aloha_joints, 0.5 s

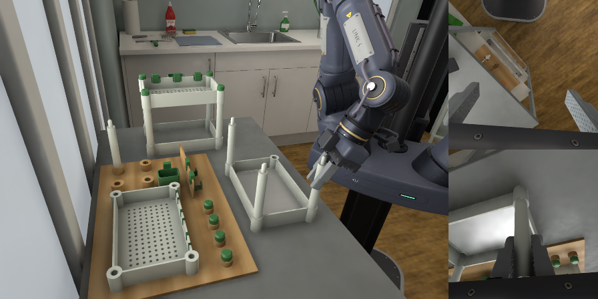R joints -30 25 -5 112 -47 60 113, 426 -161 117, 21 -35 -92, 86 52 0, 19. L joints -37 12 -2 91 -16 90 37, 367 91 293, 0 0 -100, 0 100 0, 110. Torso joints 503. Base. Camera 991 -99 506, -76 -39 -52, -48 88 4
[-0.646, 0.201, -0.039, 1.582, -0.278, 1.564, 0.638, 1.00, -0.528, 0.429, -0.092, 1.962, -0.828, 1.046, 1.970, 0.17, 0.503, 0.000, 0.000, 0.000]

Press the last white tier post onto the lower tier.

[-0.646, 0.202, -0.039, 1.584, -0.278, 1.561, 0.638, 1.00, -0.534, 0.427, -0.090, 1.955, -0.826, 1.063, 1.967, 0.41, 0.503, 0.000, 0.000, 0.000]
